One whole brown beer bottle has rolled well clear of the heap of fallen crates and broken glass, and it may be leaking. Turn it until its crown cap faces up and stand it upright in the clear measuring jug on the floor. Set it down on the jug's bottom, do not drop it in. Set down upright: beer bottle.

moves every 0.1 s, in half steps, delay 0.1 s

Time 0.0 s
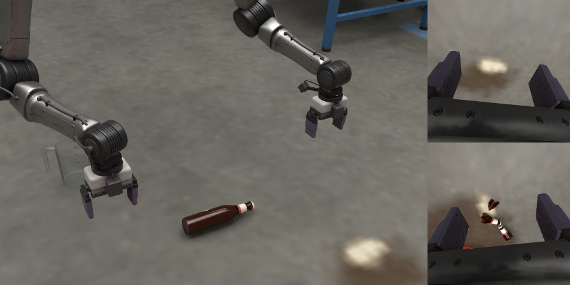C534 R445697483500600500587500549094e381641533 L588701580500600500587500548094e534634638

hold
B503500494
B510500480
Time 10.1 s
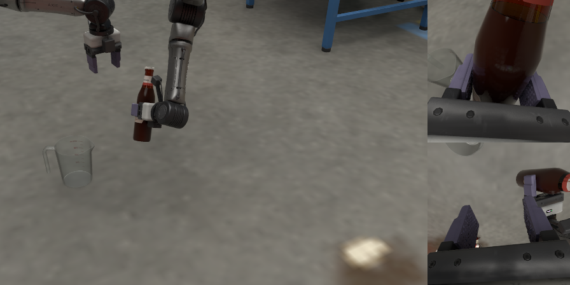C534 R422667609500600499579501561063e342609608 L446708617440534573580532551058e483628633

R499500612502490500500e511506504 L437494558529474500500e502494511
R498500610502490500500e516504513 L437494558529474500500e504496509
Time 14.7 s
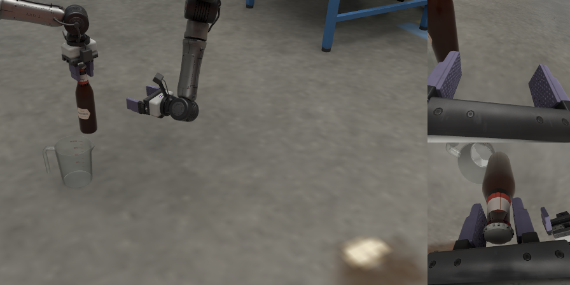C534 R400681616500600500572500569036e329608593 L443702629415505552552500585094e494627640

R452502445
R467500462
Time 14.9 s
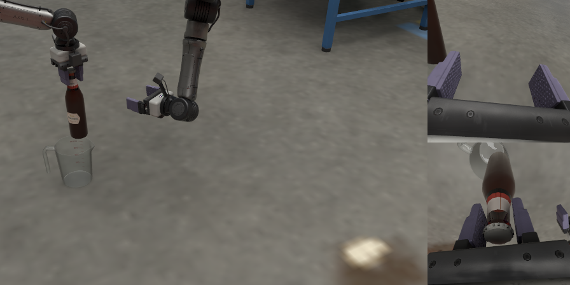C534 R394681609500600500572500569036e324605586 L443702629415505552552500586094e494627640

R483498482
hold
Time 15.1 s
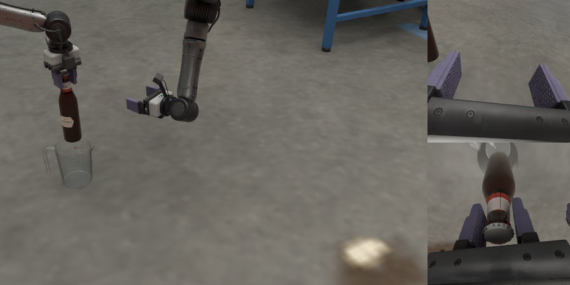C534 R391682606500600500572500569036e321604581 L442702628415505552552500586094e494627640

hold
hold
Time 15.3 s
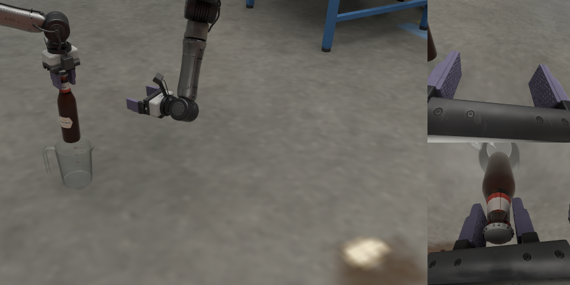C534 R391682606500600500572500569036e320603580 L443702629415505552552500586094e494627640

hold
hold
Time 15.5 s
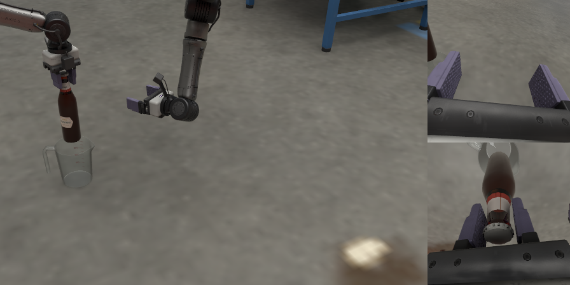C534 R391682606500600500572500569036e320603581 L443702629415505552552500586094e494627640

hold
R498494502
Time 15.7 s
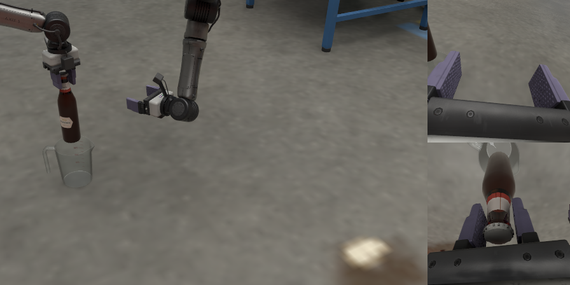C534 R391682606500600500572500569036e320603581 L443702628415505552552500586094e494627640

R498494502
L498500500
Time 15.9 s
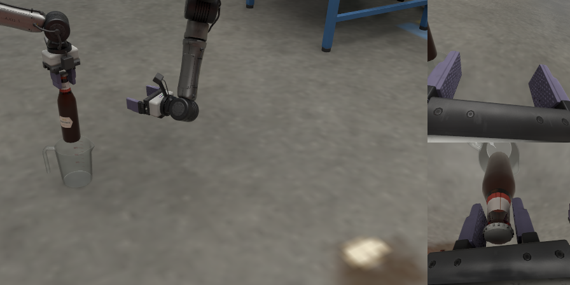C534 R391681606500600500572500569036e320603581 L443702629415505552552500586094e494627640

hold
hold
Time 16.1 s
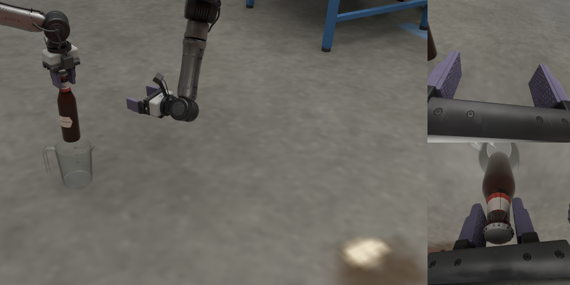C534 R391681606500600500572500569036e320603581 L442702629415505552552500586094e494627640

R498514498
R500536500
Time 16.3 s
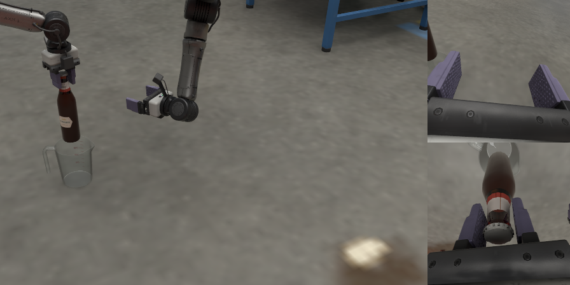C534 R390681606500600500572500569036e320603580 L442702628415505552552500586094e493627640

R500566500
R500588498
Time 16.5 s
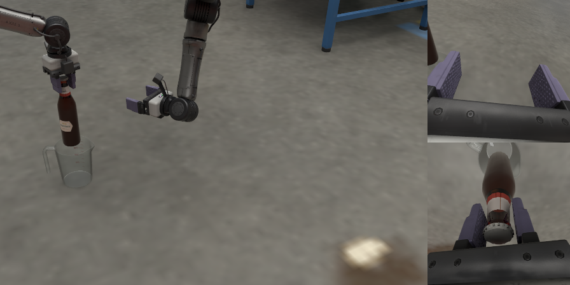C534 R390687606500600500572500569036e321604580 L442702628415505552552500586094e493627640

R500602498
R500602498e539546500
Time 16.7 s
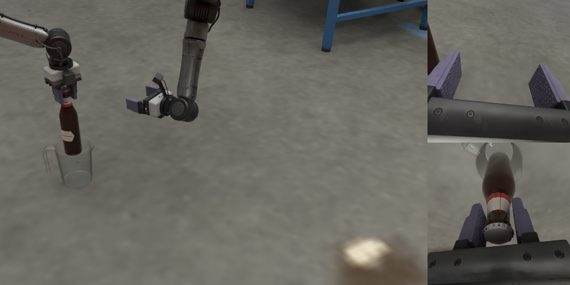C534 R390697606500600500572500569036e324608581 L442702628415505552552500586094e493627640

R500592500e537544498
R498580500
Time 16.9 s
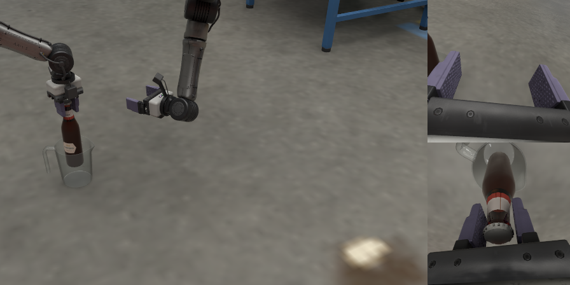C534 R390708606500600500572500569036e328613581 L442702628415505552552500585094e493627640

R498566500
R498550500
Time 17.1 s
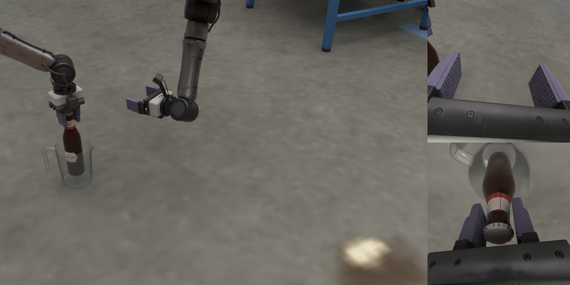C534 R390717605500600500572500569036e332617581 L442702628415505552552500586094e494627640

R500532502
R500518502
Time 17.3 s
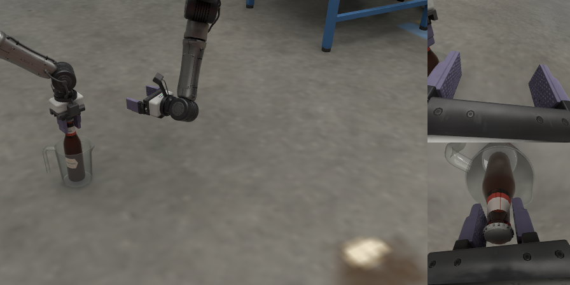C534 R390722605500600500572500569036e335620582 L442702628415505552552500586094e493627640

hold
hold
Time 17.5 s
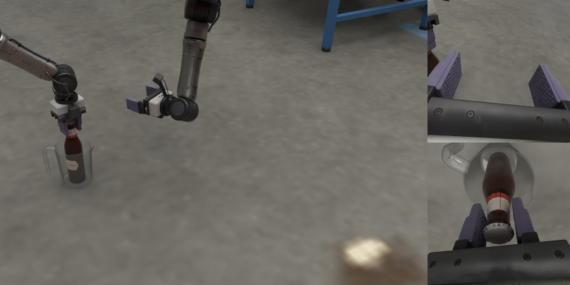C534 R391723606500600500572500569036e336621582 L442702629415505552552500585094e493627640

hold
R498502500500500500510
R498502500500500500507
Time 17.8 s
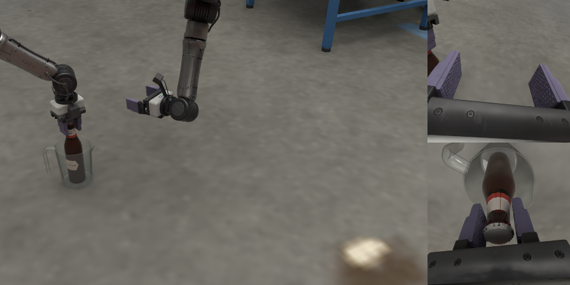C534 R391723606500600500572500569036e336621582 L442703628415505552552500586094e494627640

hold
hold
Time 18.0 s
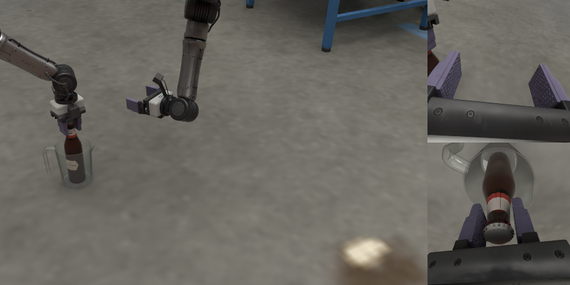C534 R390723606500600500572500569040e336621582 L442702628415505552552500586094e493627640

R500496498500500500516
R500480500
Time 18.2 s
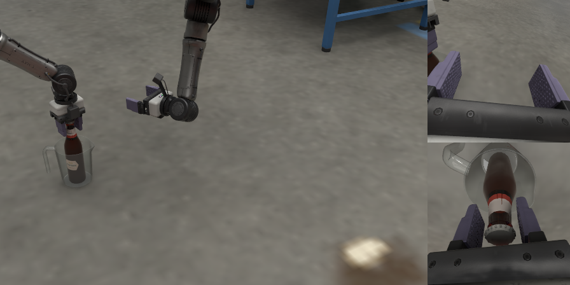C534 R390724606500600500572500569043e336621582 L442702628415505552552500586094e493627640

R500460500
R500434500
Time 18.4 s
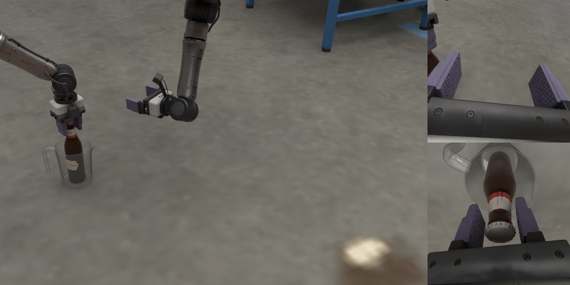C534 R390722605500600500572500569048e335620582 L442702628415505552552500586094e493627640

R498414500e461464492
R498408502e461460490
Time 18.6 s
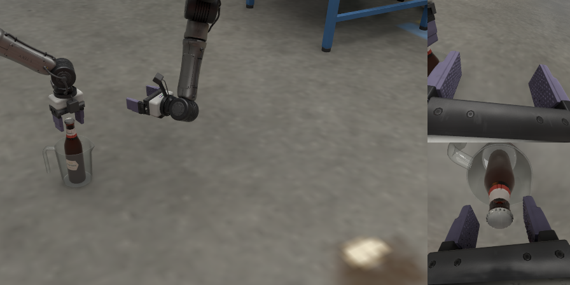C534 R391716605500600500572500569062e332617582 L442702628415505552552500586094e493627640

R498414500
R502434500
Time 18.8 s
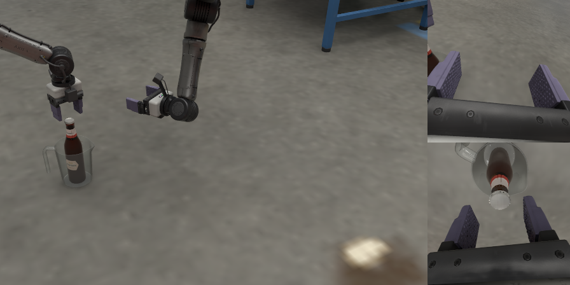C534 R390706605500600500572500569062e328613581 L442702629415505552552500586094e494627640

R502458500
R502480500
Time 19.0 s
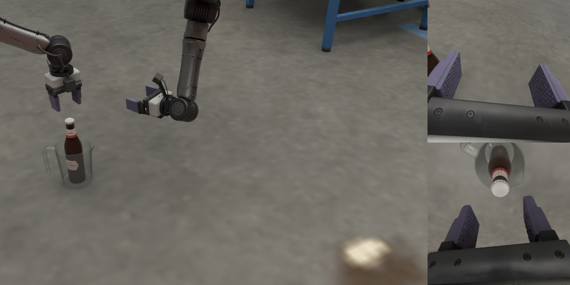C534 R390698605500600500572500569062e325610581 L442702628415505552552500586094e494627639

hold
hold
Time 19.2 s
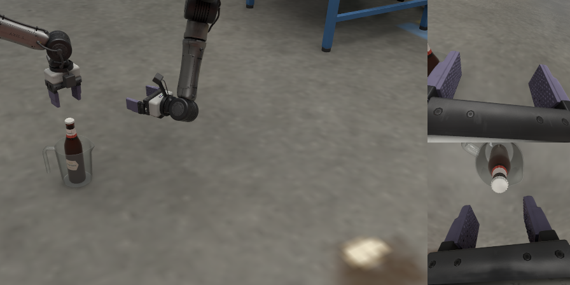C534 R390696605500600500572500569062e324609581 L442702628415505552552500586094e494627639

L500500500
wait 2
R502502502
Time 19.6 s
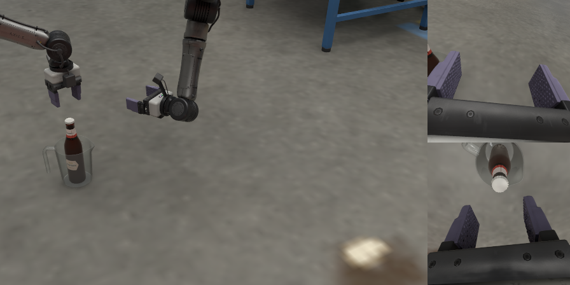C534 R390696605500600500572500569062e324609581 L442702628415505552552500586094e493627639

hold
R502502500
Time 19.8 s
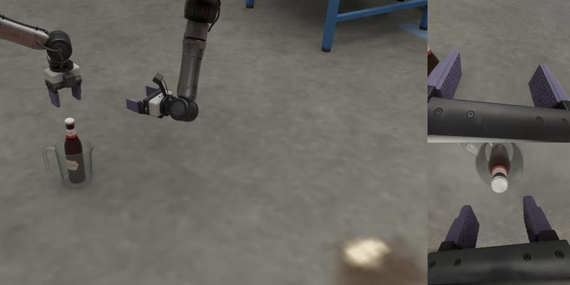C534 R390696606500600500572500569062e324609581 L442702629415505552552500586094e494627639

hold
hold
